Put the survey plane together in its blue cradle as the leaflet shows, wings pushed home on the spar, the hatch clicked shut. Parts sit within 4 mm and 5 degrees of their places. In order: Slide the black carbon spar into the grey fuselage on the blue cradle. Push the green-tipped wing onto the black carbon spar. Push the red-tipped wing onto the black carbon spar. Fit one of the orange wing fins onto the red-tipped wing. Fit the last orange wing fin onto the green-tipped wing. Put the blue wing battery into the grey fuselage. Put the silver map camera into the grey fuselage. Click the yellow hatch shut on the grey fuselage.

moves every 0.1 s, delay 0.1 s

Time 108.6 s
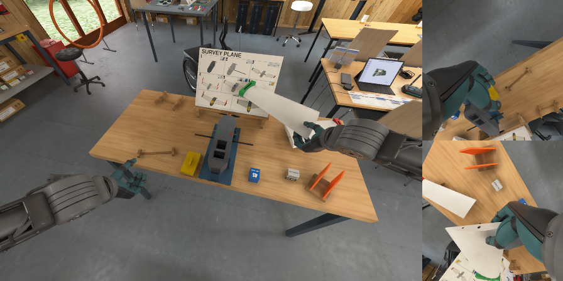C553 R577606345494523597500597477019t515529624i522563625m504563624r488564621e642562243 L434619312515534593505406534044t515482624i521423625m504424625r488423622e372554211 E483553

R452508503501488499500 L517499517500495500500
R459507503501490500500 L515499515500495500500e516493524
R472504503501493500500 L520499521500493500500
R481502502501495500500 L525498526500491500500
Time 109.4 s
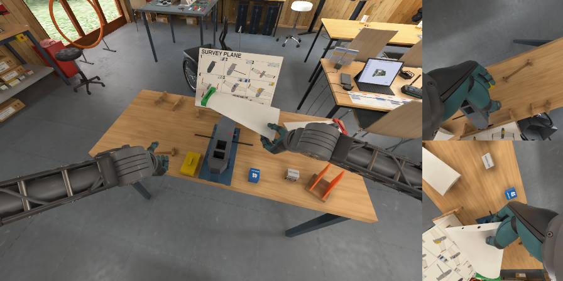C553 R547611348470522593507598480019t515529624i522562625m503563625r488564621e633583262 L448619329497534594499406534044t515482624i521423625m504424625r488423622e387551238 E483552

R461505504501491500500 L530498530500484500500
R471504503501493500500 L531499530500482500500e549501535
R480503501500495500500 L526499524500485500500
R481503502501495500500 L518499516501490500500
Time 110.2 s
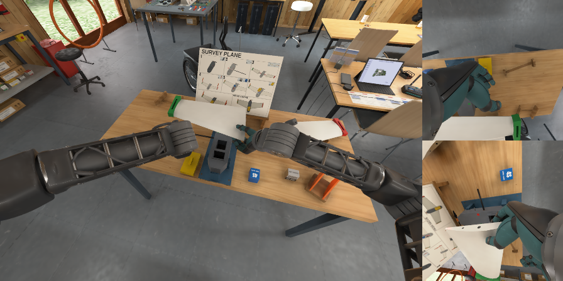C553 R519615350450521584512598483019t515529624i522562625m503563625r488564621e618598276 L462618343470534589489406533044t515482624i521423625m504424625r488423622e411552256 E483552

R455507504501489499500
R458506504501489499500
R466505503501492500500
R477504502500494501500
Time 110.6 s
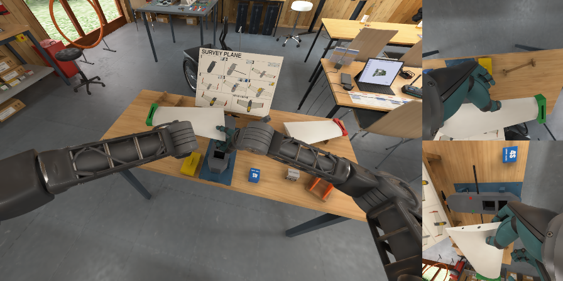C553 R501618351438521576516598487019t515529624i522562625m503563624r488564621e605603283 L462618343470534589489406533044t515482624i521423625m504424625r488423622e411552256 E483552

R489502501500497500500
R497501501t504532486r499498500
hold
hold
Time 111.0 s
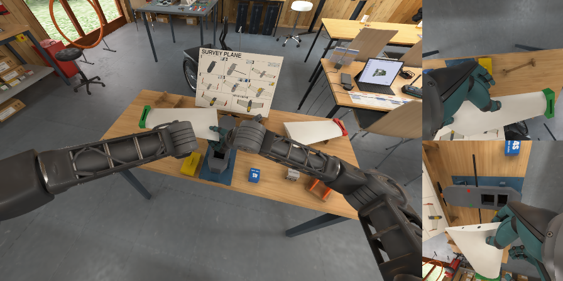C553 R497619352436521574517598487019t515529624i522562625m503563624r488564621e601604286 L462618343471534589489406533044t515482624i521423625m504424625r488423622e411552256 E483552

hold
hold
R500499499
L500499501
hold
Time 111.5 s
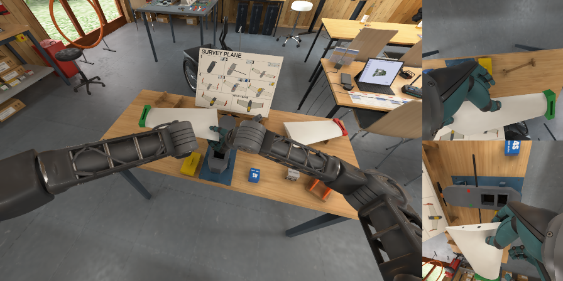C553 R497619352436521574517598487019t516529624i522563625m503562624r487563621e601604286 L462618343471534589489406533044t515482624i521423625m504424625r488423622e411552256 E483552

hold
hold
L501502505
L502504510500500499500
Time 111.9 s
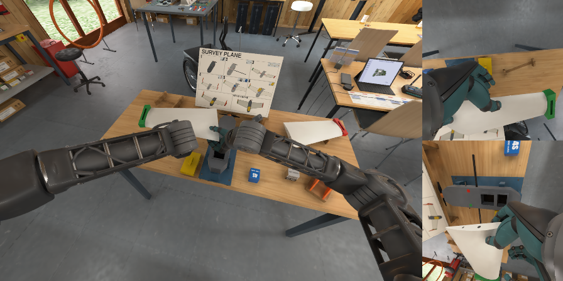C553 R497619352436521574517598487019t516529624i522563625m503562624r487563621e601604286 L462618344471534589489406533044t515482624i521423625m504424625r488423622e411552256 E483552

L504503515
L504501518
L505501520
Rt502532486m501489495r501498500 L505501520
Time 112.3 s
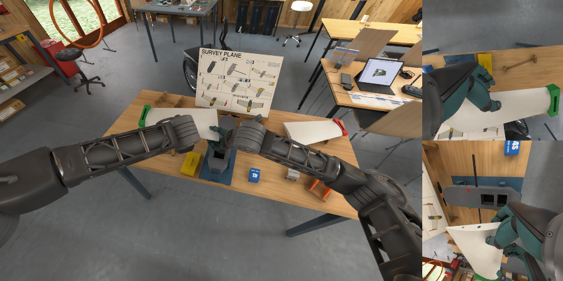C553 R497619352436521574517598487019t516529624i522563625m503562624r487563621e601604286 L463619350471535589488406533044t515482624i521423625m504424625r488423622e415554258 E483552

L506500519
L505499519
Rr500497499 L505499517
L504500513
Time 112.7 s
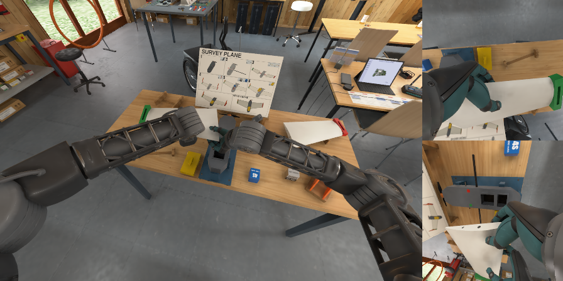C553 R497619352436521574517598487019t516529624i522563625m504562624r488563621e601604286 L465619358471535589488406533044t515482624i521423625m504424625r488423622e421558261 E483552

L502501507
hold
hold
hold
Lt500495500i500505500m500505500
